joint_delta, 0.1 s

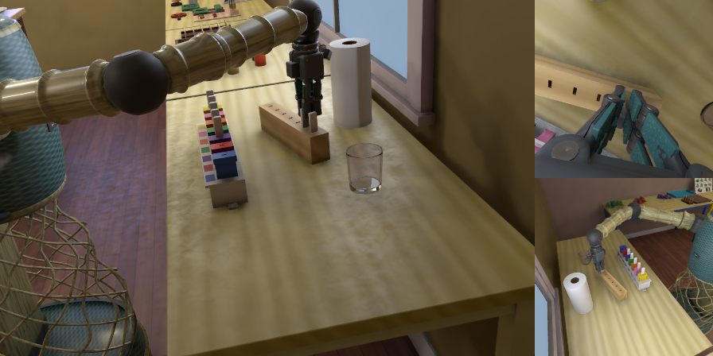R joints 100 25 85 76 100 91 -154, 879 -53 119, -1 1 -100, 42 -91 -1, 10. Torso joints 554. Camera 802 -1383 604, -3 89 -45, 99 -2 -11

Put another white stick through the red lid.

R505500502500504504500497
